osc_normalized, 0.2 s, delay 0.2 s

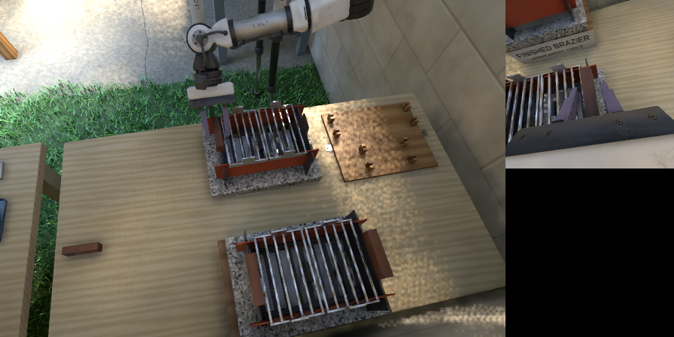R 704 -158 162, 71 0 -70, 0 -100 0, 40. Base. Camera 1128 -167 824, -42 11 -90, 19 98 3

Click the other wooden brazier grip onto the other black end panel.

[0.007, -0.001, 0.121, 0.002, 0.013, 0.000, 0.27, 0.000, 0.000, 0.000]
